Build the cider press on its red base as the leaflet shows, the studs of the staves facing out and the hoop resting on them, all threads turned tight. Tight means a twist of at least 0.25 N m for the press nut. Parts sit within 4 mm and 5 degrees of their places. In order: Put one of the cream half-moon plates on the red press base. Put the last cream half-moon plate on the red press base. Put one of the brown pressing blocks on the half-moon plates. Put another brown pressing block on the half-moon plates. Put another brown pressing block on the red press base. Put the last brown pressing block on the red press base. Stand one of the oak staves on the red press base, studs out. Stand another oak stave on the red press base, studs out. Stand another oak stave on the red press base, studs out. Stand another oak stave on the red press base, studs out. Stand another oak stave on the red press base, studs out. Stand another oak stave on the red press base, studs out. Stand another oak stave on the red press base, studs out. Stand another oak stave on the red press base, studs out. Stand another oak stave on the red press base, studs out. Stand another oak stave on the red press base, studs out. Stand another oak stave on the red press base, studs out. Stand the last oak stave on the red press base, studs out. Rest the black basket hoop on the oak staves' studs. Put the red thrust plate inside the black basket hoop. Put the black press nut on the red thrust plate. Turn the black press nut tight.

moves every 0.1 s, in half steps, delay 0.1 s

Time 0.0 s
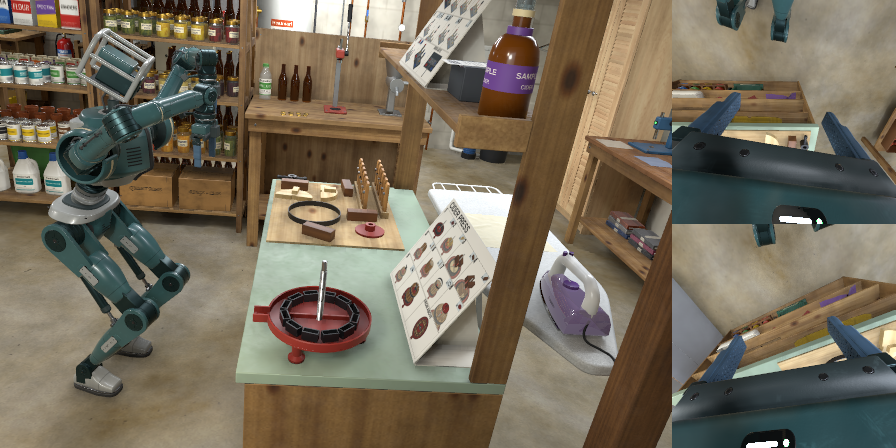C524 R404647680500600500517500599110e362606620 L390631760500600500516500599110e353590824

hold
R500496500 L500496500
R500488500e500488500 L500488500e500488500
R500476500e500474500 L500476500e500474500
R500464500e500462500 L500466500e500462500
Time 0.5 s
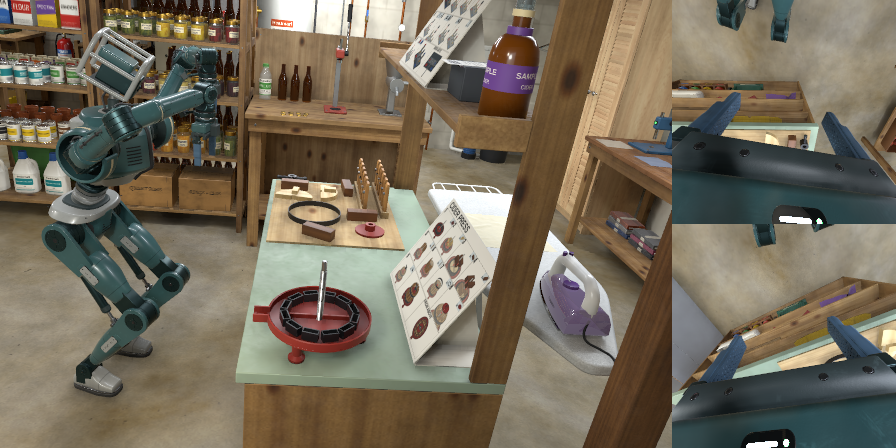C524 R404645680500600500517500599110e362605621 L390629760500600500516500599110e353589824

R500456500e500458500 L500456500e500458500
R500446500e499454502 L500446500e500454497
R500448500e499454502 L500448500e500454497
R500454500e500456500 L500454500e500456500
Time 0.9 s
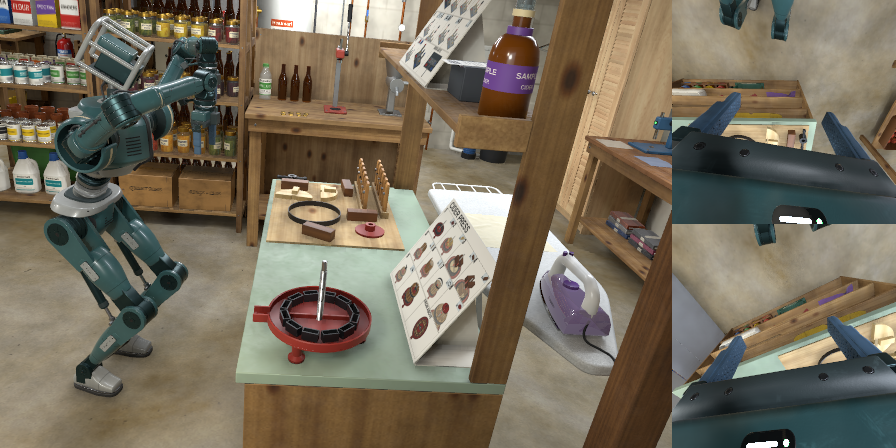C524 R404634680500600500517500599110e362596621 L390618760500600500516500599110e353580824

R500458500e500458500 L500458500e500458500
R500458500e500458500 L500458500e500458500
R500458500e500458500 L500458500e500458500
R500460500e500458500 L500460500e500458500
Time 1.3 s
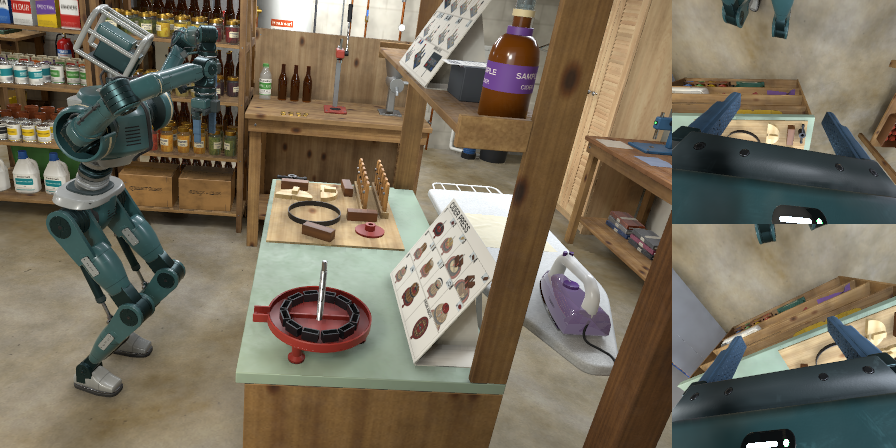C524 R404625680500600500517500599110e362587621 L390609761500600500516500599110e353571823

R500460500e500460500 L500460500e500458500
R500460500e500460500 L500458500e500458500
R500458500e500458500 L500458500e500458500
R500458500e500458500 L500458500e500458500
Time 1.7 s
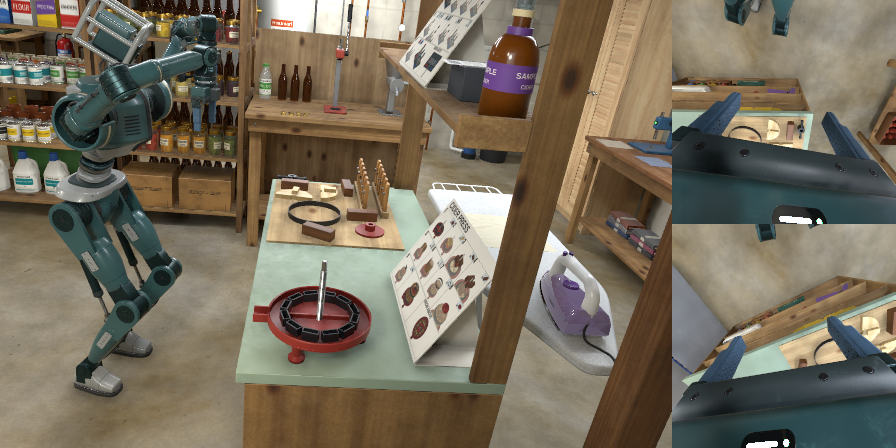C524 R404616680500600500517500599110e362578621 L390600761500600500516500599110e353562823

R500458500e500458500 L500458500e500458500
R500460500e500458500 L500460500e500458500
R500460500e500458500 L500460500e500458500
R500462500e500460500 L500462500e502460501
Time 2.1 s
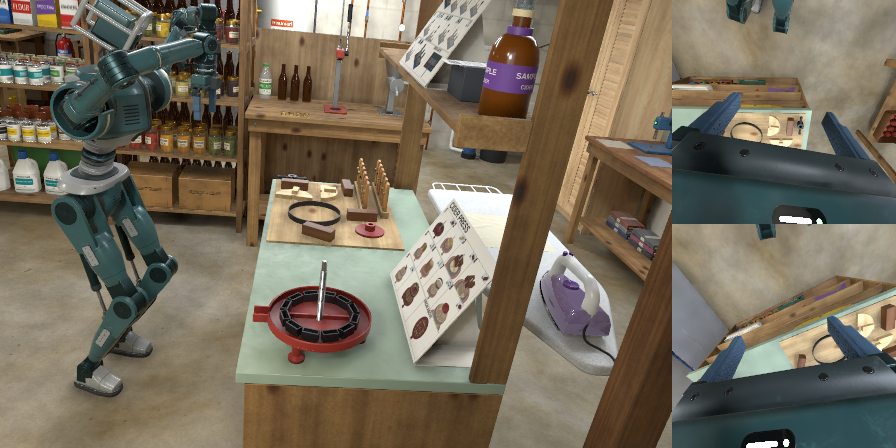C524 R404608680500600500517500599110e362569621 L390591760500600500516500599110e353553823

R500468500e501462498 L500468500e502462504
R500480500e501472498 L500480500e502470504
R500490500 L500492500
L500498500
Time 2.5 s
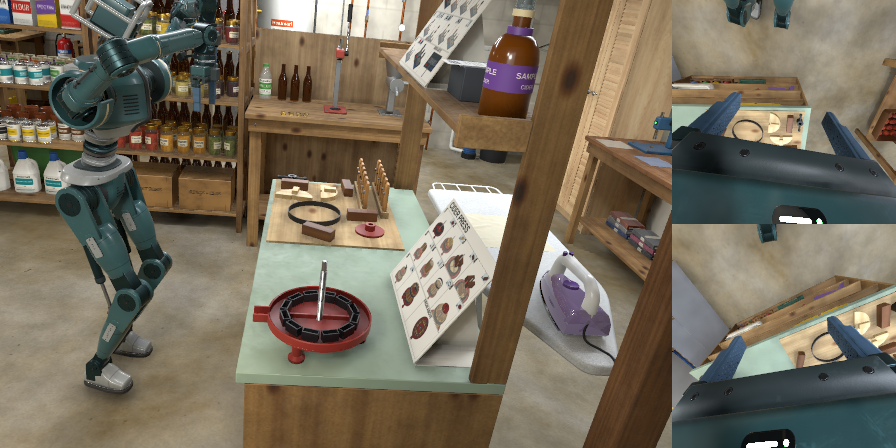C524 R404602680500600500517500599110e362561620 L390586760500600500516500599110e353545824

hold
R500498500
hold
hold
B506499495
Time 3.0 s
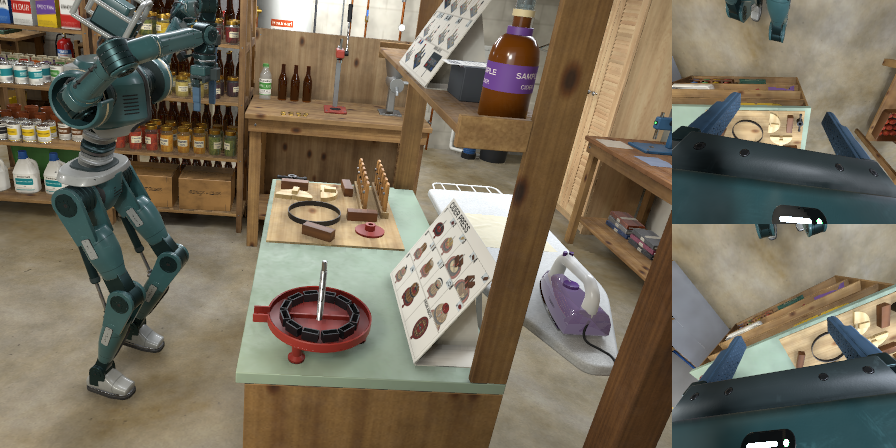C524 R404602680500600500517500599110e362561620 L390586760500600500516500599110e353545824

B516498487
B529497478
B540495470
B549494463
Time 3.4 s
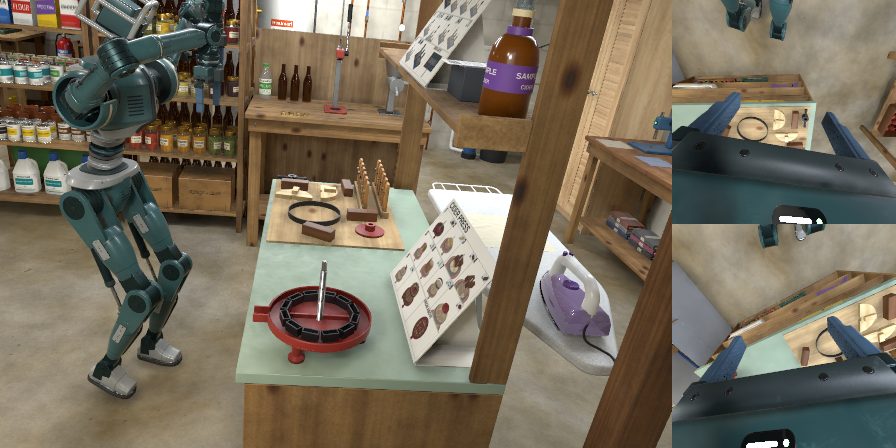C524 R410601674500600500521500598110e364561617 L399585755501600500521500598110e363545821

B556492457
B562491452
B565491449
B566491449
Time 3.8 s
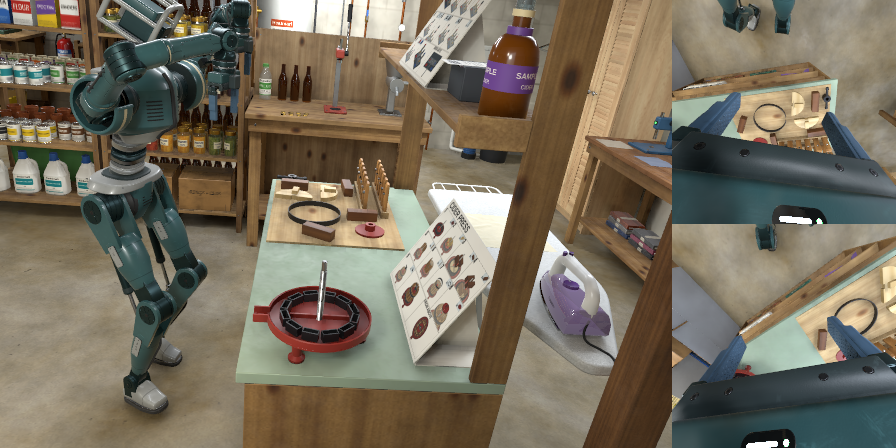C524 R426602653500600500534500594110e373561603 L426586734500600500533500594110e397545806

B565491450
B562491452
B557492455
B549493461
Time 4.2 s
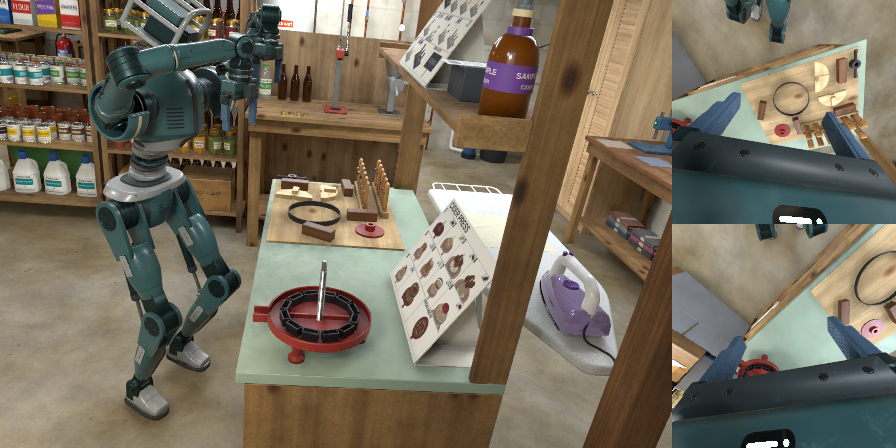C524 R441602627500600500547500588110e381561586 L453586708500600500547500588110e435545782

B540495469
B529496477
B518498486
hold
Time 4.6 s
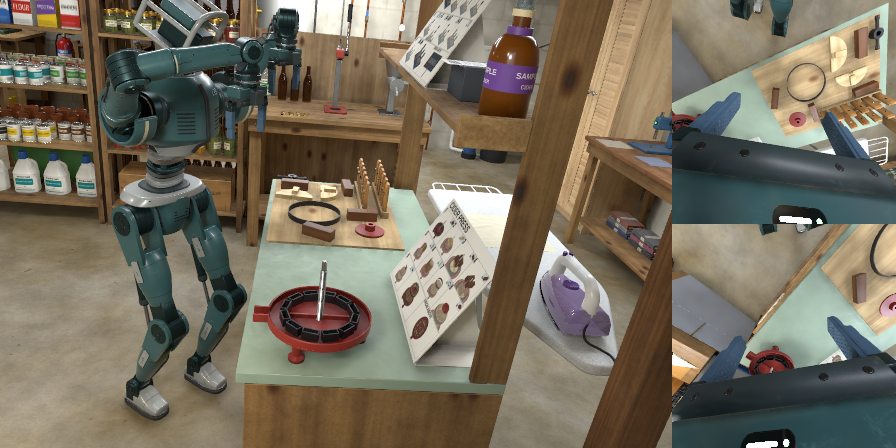C524 R448602611500600500555500584110e384561574 L467586690500600500554500584110e457545764

hold
hold
hold
hold
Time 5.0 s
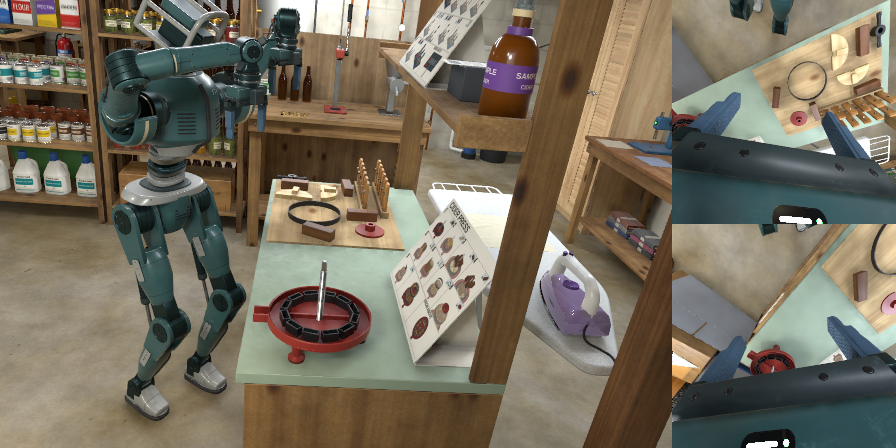C524 R448601611500600500555500584110e385561573 L467585690500600500555500584110e459545763

hold
hold
R498500499 L499500502500498500500
R492500491500502500500 L502500507500484500500
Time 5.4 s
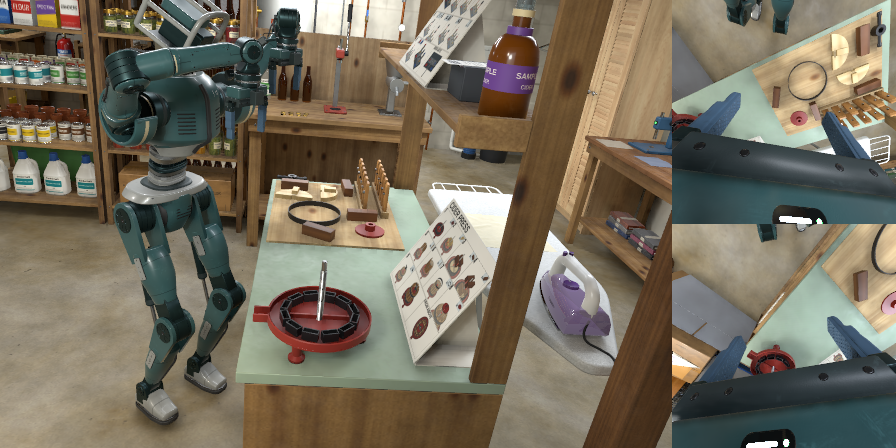C524 R448602611500600500555500584110e385561573 L467586690500600500555500584110e459545763

R482500484500506500500 L504500515498466499495
R472500477500508500500 L505500524500446497500
R466500469500510500500 L506498529500432497492
R462500464500512500500 L508498533500424497500
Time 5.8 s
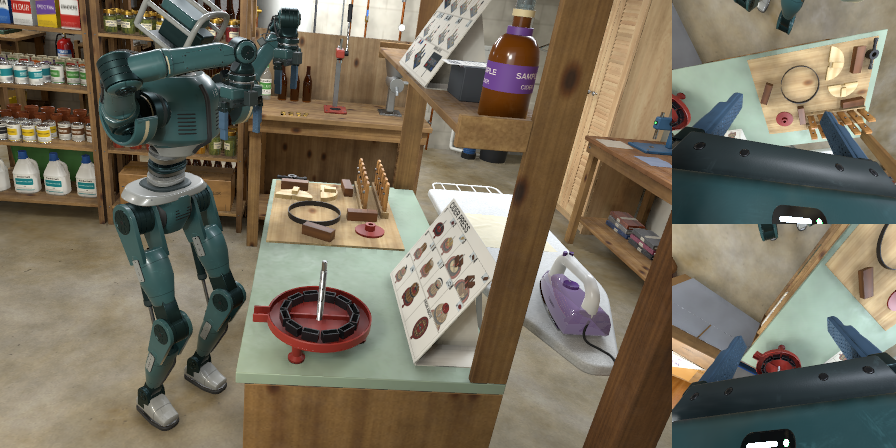C524 R444602607500600500559500581110e381562571 L468586694501600499527500596102e457545766

R460500463500512500500 L509500534501422496497
R457500460500512500500 L508500536501422496500
R456498459500512500500e448508486 L506498535502424497497
R457498460499512502500 L506500535502424497500
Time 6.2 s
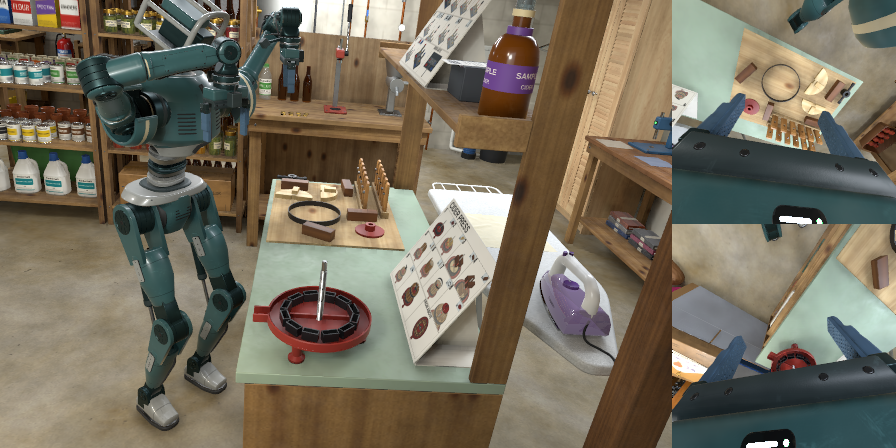C524 R435602598501600500566500575110e371565566 L469586701504600500471501596096e450545771

R459500462499512502500 L506500535502422497496e481504518
R462500464500512500500 L506500535502422497500e487508518
R465500466500510500500 L508502536502424497497e475500514
R470500473502508501500 L506502535502424497500e482504514
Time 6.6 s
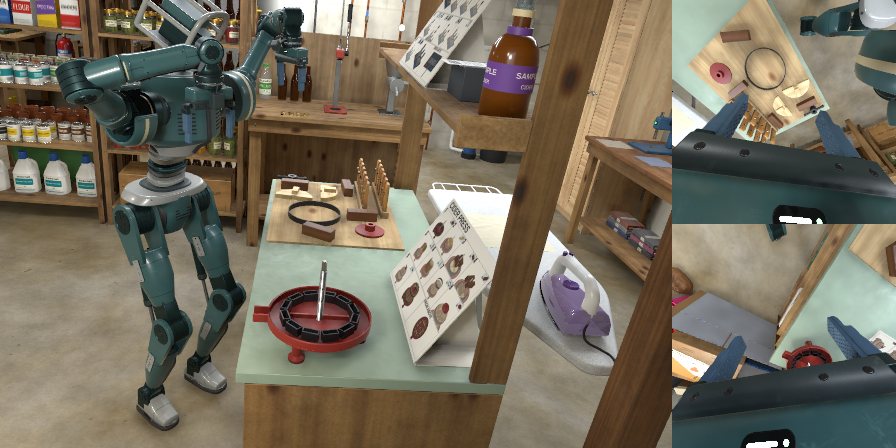C524 R427602590501600500572500569110e361568564 L471586709504600504424500565089e445545775

R476500479500508503500 L505502534504422498497e488506513
R488500489499504502500 L506504535503422500500
L506504535503422500496e486508515
L504506535503424500500e489508514
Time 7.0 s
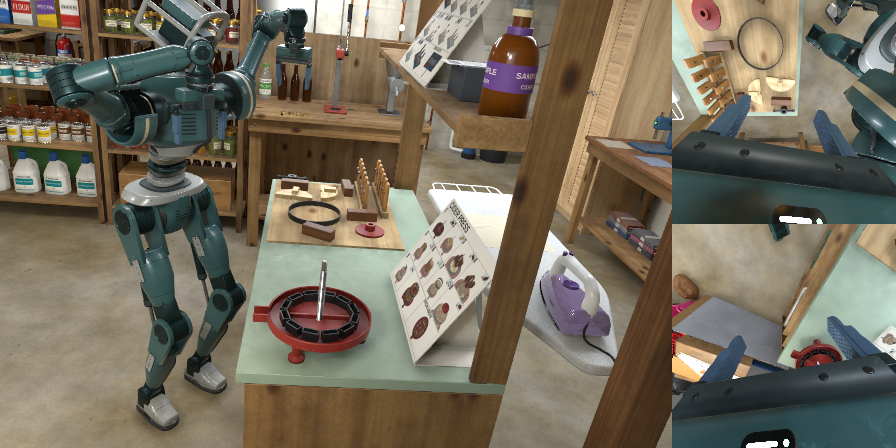C524 R423602586500600500575500566110e356570562 L472587716501600508401500513082e440546777

L506508535504424501497
L505508534504424501500e483506512
L503508532503422500497e486510515
L505510534503422500500e485512516
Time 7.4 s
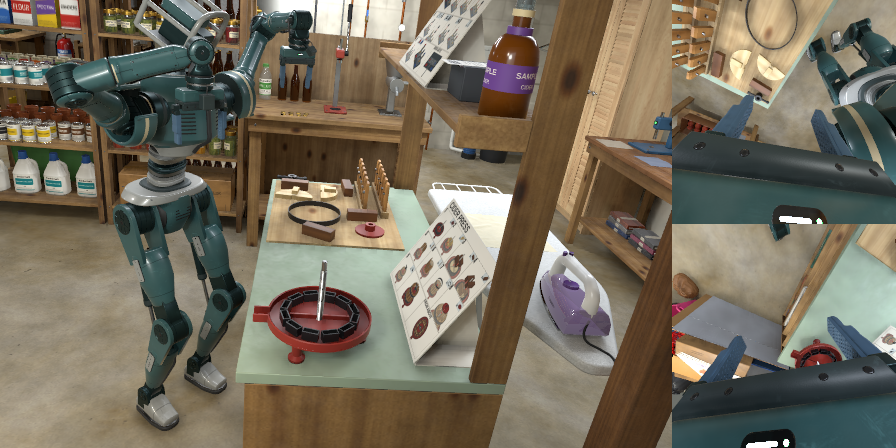C524 R422602586500600500575500567110e356570562 L472588723495599509409500458076e437547780

L505512534503422502496e490514517
L505514534503424502500e482510514
L505514534503424502497e478508513
L503516532502422501500e480514517
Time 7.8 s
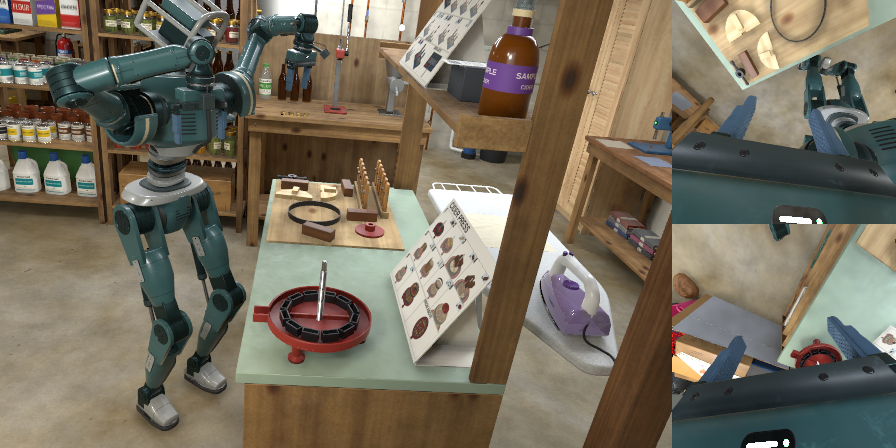C524 R423602586500600500575500567110e356570562 L473591731489599507447500415069e434550784

L504520531502422501497e486520522
L506522532500424503500e478514516
L507524530500424503497e480520520
L507528530500422503500e476520519
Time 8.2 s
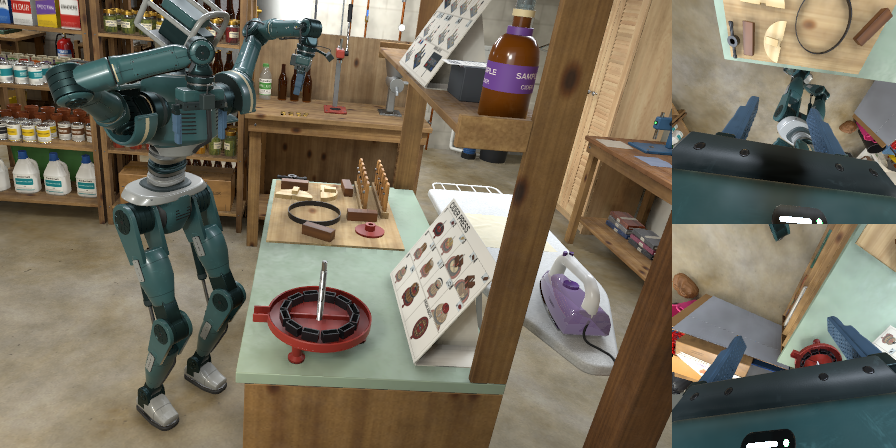C524 R423602587500600500575500567110e356570562 L474595737485599499502499400063e429553788

L506532532500424503496e478528523
L506538532499422502500e475532524
L507542530499424502497e473532522
L507550530498424503500e472536524
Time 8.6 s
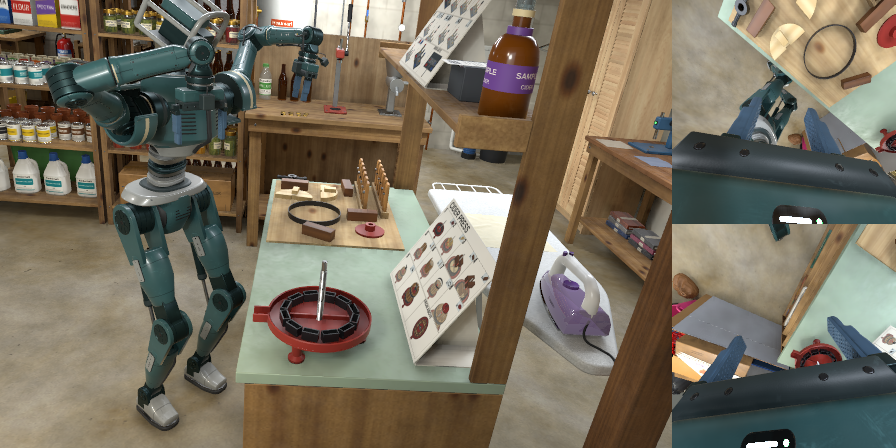C524 R423602586500600500575500567110e356570562 L476603744486598490556499417056e424559793

L509560532498422503497e472546527
L510576533499422502500e471554528
L509594532499426502500e470558527
L508610526497438500500e470542517
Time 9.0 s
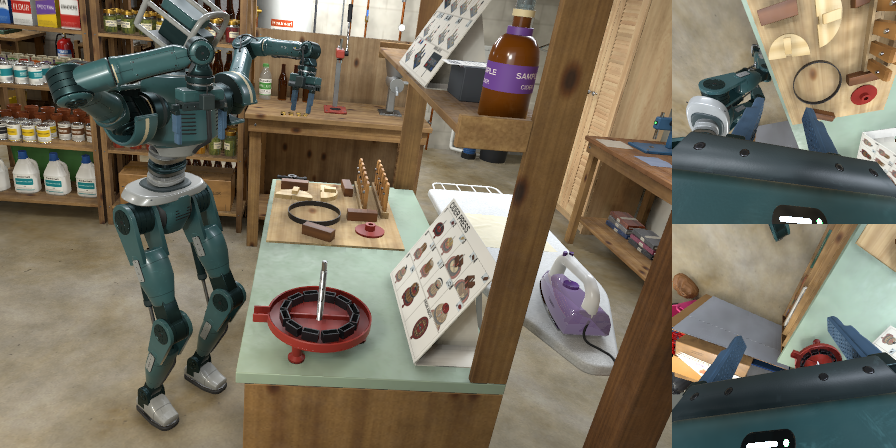C524 R423602587500600500575500567110e356570562 L477618750492598482592500460052e418569798

L507620520498452499500e478518506
L503626512500470500500e496508502
L501626506500486500497e518508503
L500626503e534510505
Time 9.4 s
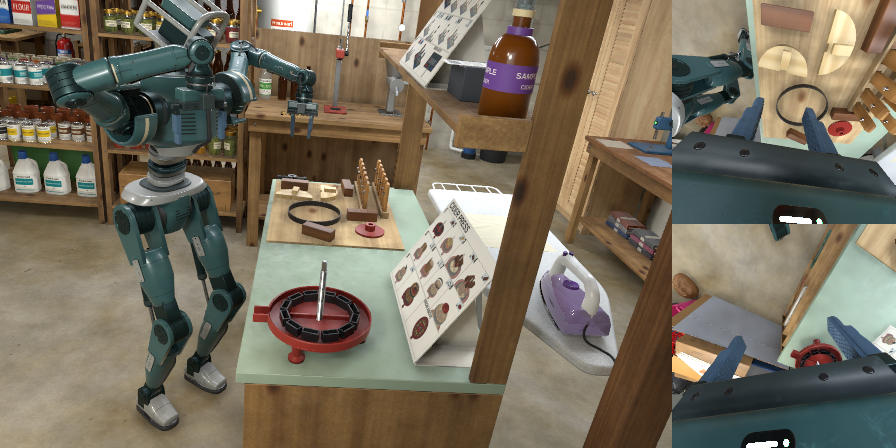C524 R422602586500600500575500567110e356570562 L478644754498598479599500490052e414575801

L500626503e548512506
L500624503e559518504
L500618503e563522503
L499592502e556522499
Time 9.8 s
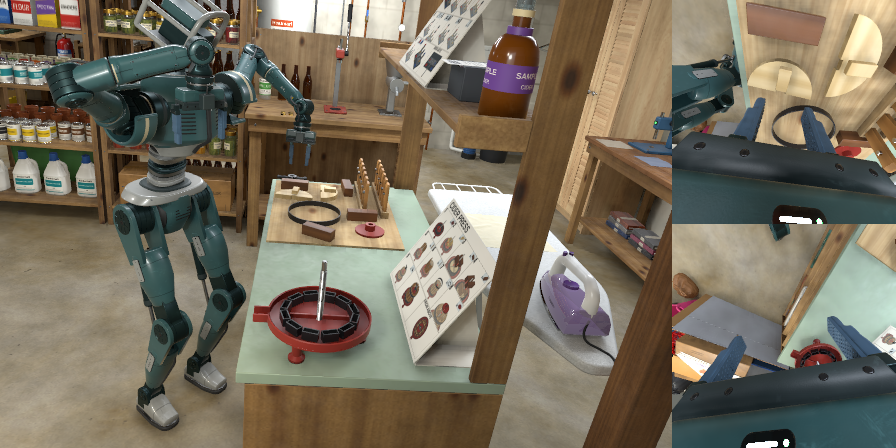C524 R423602587500600500575500567110e356570562 L479671754498598479600500490049e424578802

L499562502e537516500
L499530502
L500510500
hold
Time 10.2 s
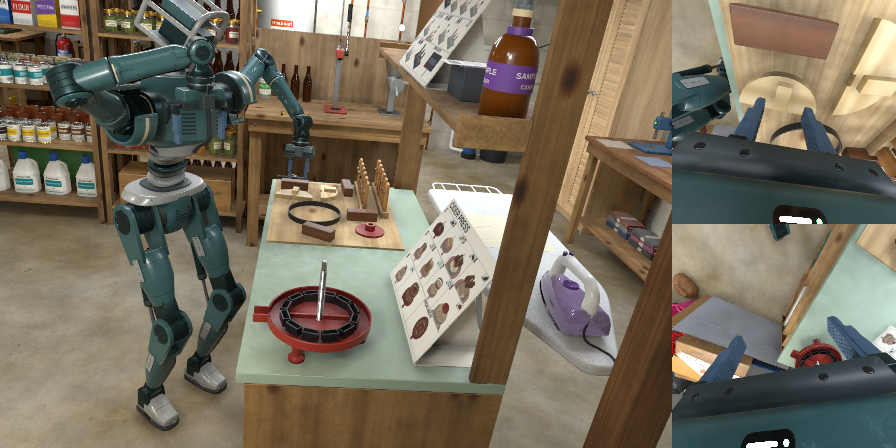C524 R423602587500600500575500567110e356570562 L478683754498598479599500490049e433582802

hold
hold
L513500512500502500500
L526500522502506501500
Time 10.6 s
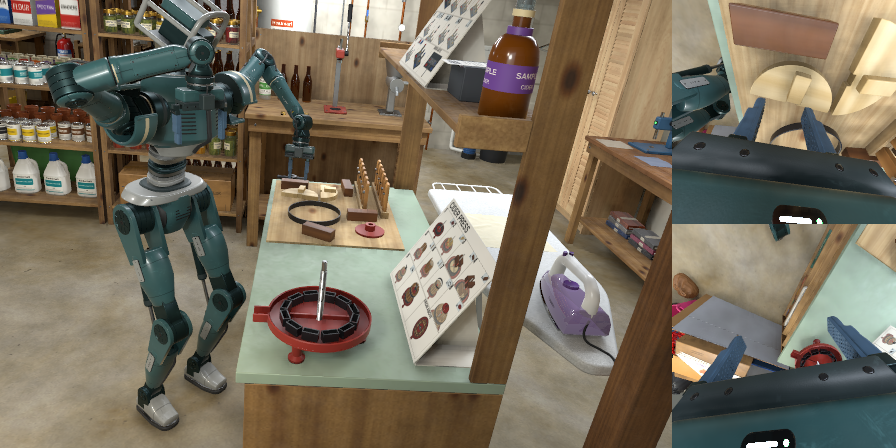C524 R423602586500600500575500567110e356570562 L479683754498598479599500490049e433582802

L527504520502508501500
L518506513500506500500
L510504507
hold
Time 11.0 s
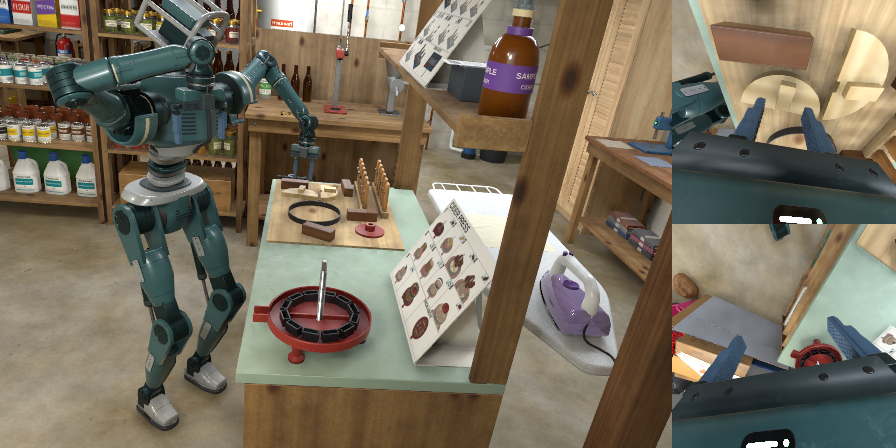C524 R423602586500600500575500567110e356570562 L483683758496598479599501485049e435583802

hold
hold
L498524499
L498548499501502498500
L498556499
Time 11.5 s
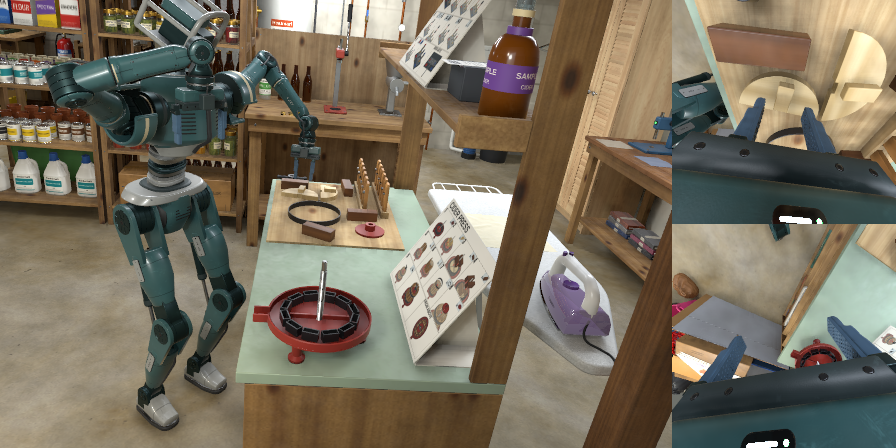C524 R422602586500600500575500567110e356570562 L484685758497598480599500485049e436584802

L500548500500500500460
L500528500500500500460
L502508501500500500460
L502502501501500498463
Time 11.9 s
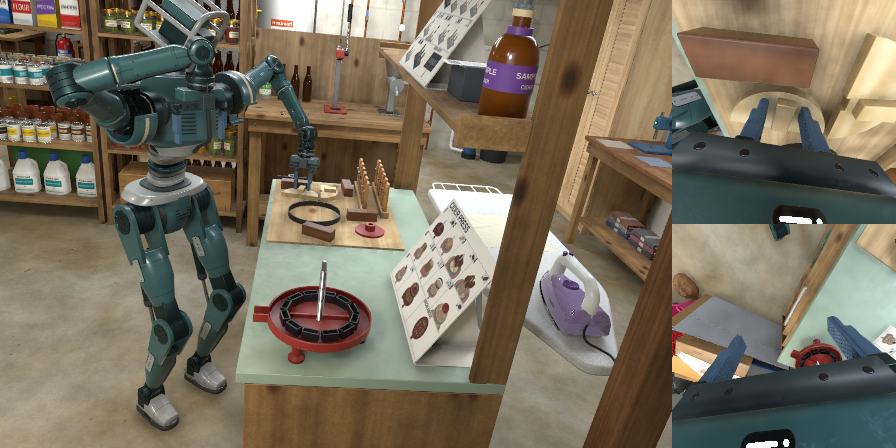C524 R423602586500600500575500567110e356570562 L483695758497598480599500485037e443587801

hold
hold
L500496500
L500474500e479494504
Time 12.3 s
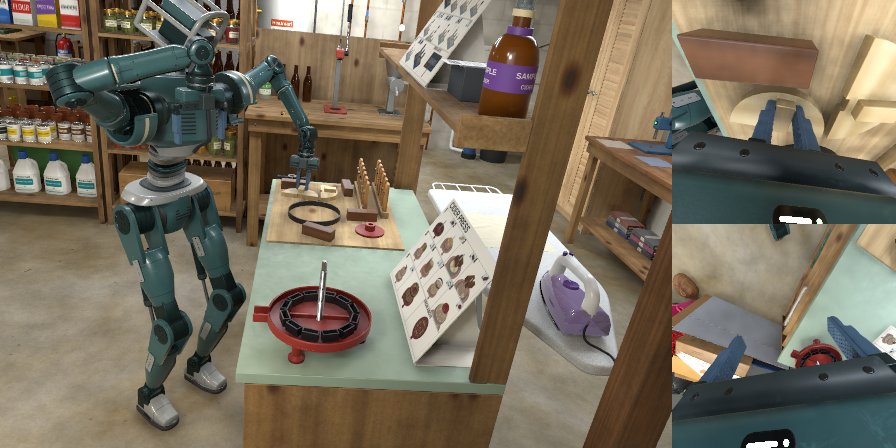C524 R423602586500600500575500567110e356570562 L484695758497598480599500484023e443587801

L501444496498502499500e458484509
L503410482498512499500e456480505
L504394465500528500500e469484502
L508410443500548503500e506504499
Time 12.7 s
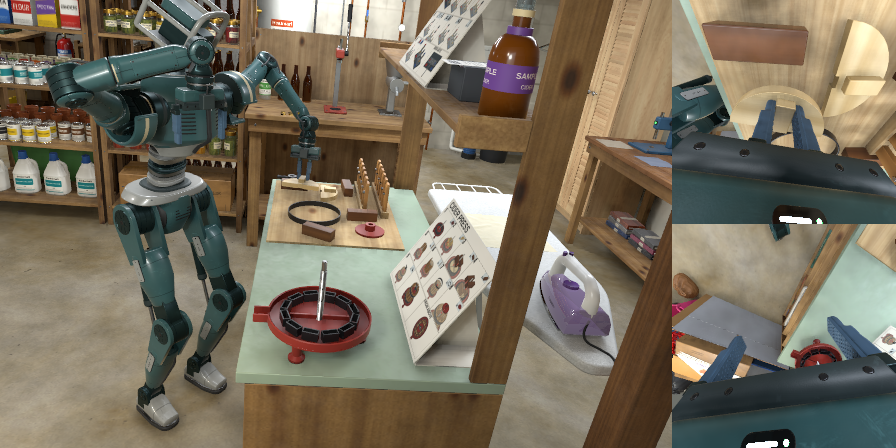C524 R422602587500600500575500567110e356570562 L484681756497598480598499479023e436584802

L512436424499566502500e544524495
L516466412499576502500e576542489
L517484410500578500500e595554477
L519494412500578500500e600562467
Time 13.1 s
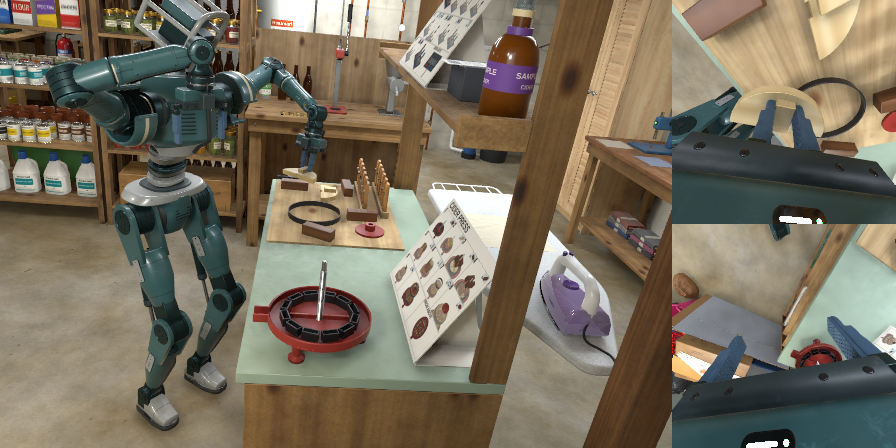C524 R423602587500600500575500567110e356570563 L487669740487598485576500435023e443588801

L519500412500578500500
L519502412500578500500
L519500412499578502500
L519500414499576502500
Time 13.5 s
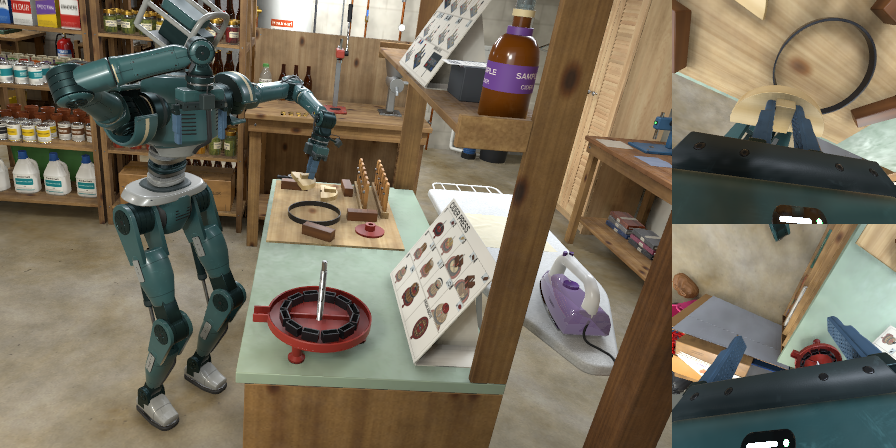C524 R423602587500600500575500567110e356570563 L491669721480598495528501404023e465602792

L521500413498576499500
L521502413498576499500e571544406
L521500413500578500500e563534403
L522500414500578500500e555526396
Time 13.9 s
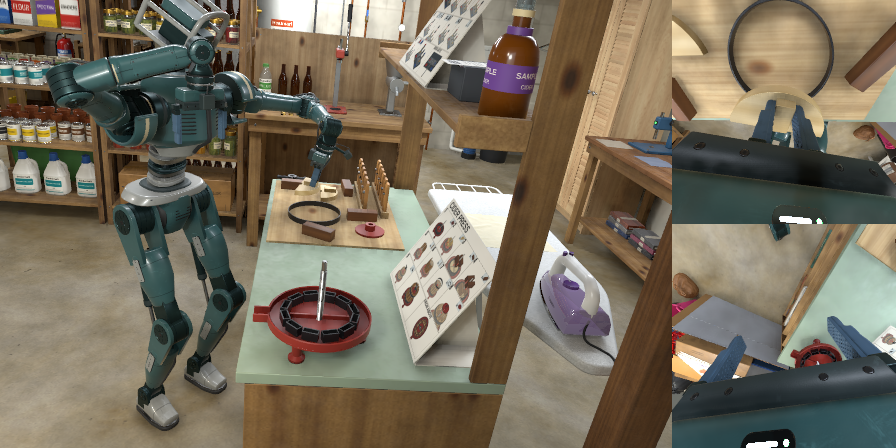C524 R423601587500600500575500567110e356570563 L496669702480598506471500404023e482614774

L522502414498578499500
L523500412498578499500
L523500412498578499500
L523500412498576499500e526484399
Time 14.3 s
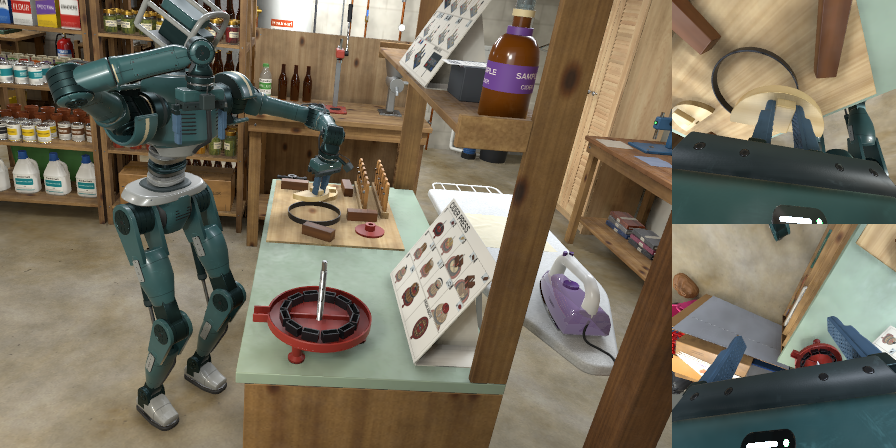C524 R423602587500600500575501567110e356570563 L501668684487598516423500436023e493619752

L523500417500572500500e519478409
L519500434500558500500e510484430
L512500454497540500500e504494455
L507500478498520499500e501500476
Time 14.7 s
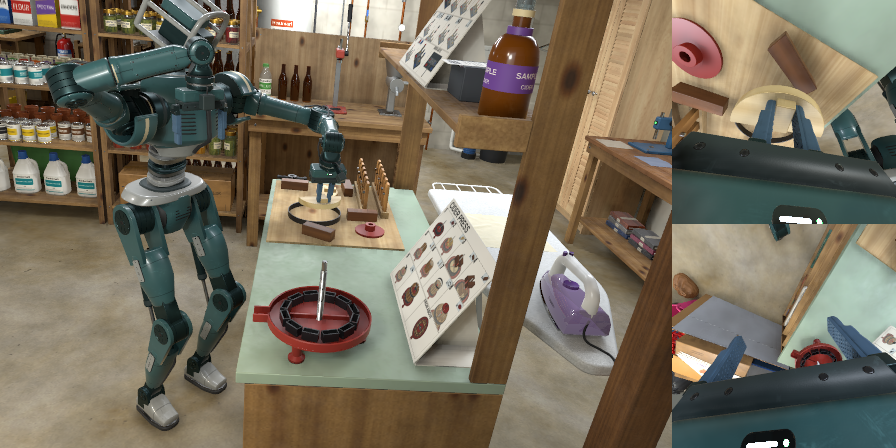C524 R423602586500600500575500567110e356570563 L505669668496598521402500478023e497616733

hold
L498500499
L500500500499500502500
hold
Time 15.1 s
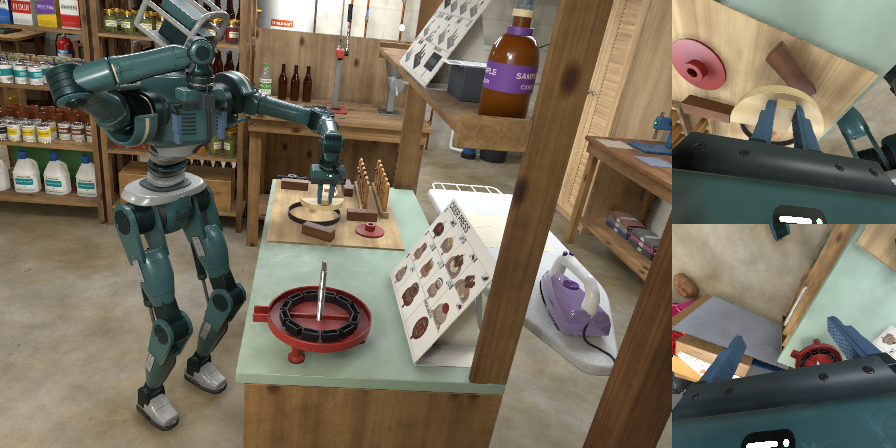C524 R423602587500600500575500567110e356570563 L506669666497598521401501484023e497616730

L500500500500500500500
hold
B501498500
L500498500 B503495500
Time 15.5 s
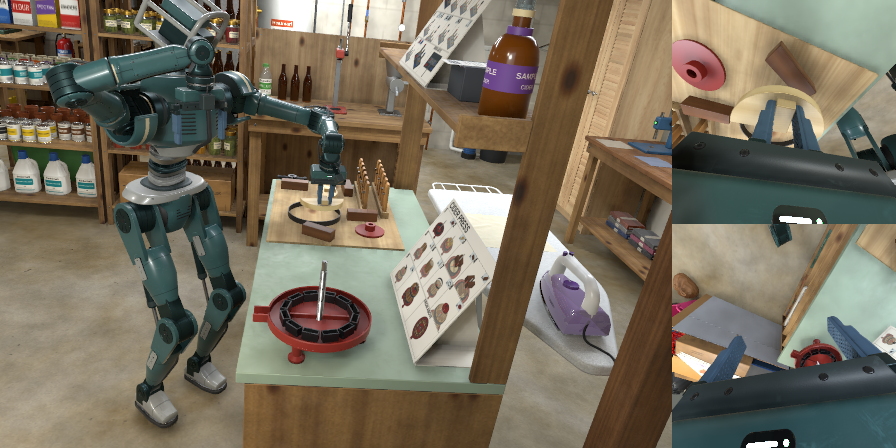C524 R423602586500600500575500567110e356570562 L506669666497598521401500484023e497617730

B506492500
B509488500
B511485500
B513481500
